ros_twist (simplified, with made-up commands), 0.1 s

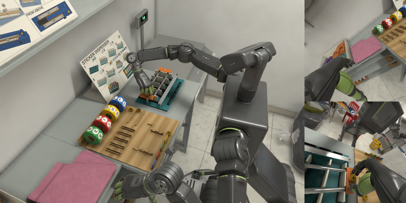R 509 -226 866, 0 1 -100, -86 51 0, 29, tips 15 25 124, 24 69 125, 6 69 125, -10 40 66, -21 39 60. L 312 440 1019, -1 0 -100, -100 0 1, 96, tips 15 12 123, 21 -106 124, 4 -106 125, -13 -107 122, -28 -104 102. Base. Camera 147 783 1792, 23 -70 -68, -95 -31 0

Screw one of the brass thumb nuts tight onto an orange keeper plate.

right_twist: {linear: {x: 0.002, y: 0.003, z: -0.008}, angular: {x: -0.01, y: -0.02, z: 0.97}}
right_gripper: {position: 0.016}
right_thumb: {thumb_x: 0.000, thumb_y: 0.000, thumb_z: 0.000}
right_index: {index_x: 0.000, index_y: -0.010, index_z: 0.000}
right_middle: {middle_x: 0.000, middle_y: 0.000, middle_z: 0.000}
right_ring: {ring_x: 0.000, ring_y: 0.000, ring_z: 0.000}
right_little: {little_x: 0.000, little_y: 0.000, little_z: 0.000}
left_twist: {linear: {x: 0.000, y: 0.000, z: 0.000}, angular: {x: 0.00, y: 0.00, z: 0.00}}
left_gripper: {position: 0.096}
left_thumb: {thumb_x: 0.000, thumb_y: 0.000, thumb_z: 0.000}
left_index: {index_x: 0.000, index_y: 0.000, index_z: 0.000}
left_middle: {middle_x: 0.000, middle_y: 0.000, middle_z: 0.000}
left_ring: {ring_x: 0.000, ring_y: 0.000, ring_z: 0.000}
left_little: {little_x: 0.000, little_y: 0.000, little_z: 0.000}
cmd_vel: {linear: {x: 0.000, y: 0.000}, angular: {z: 0.00}}
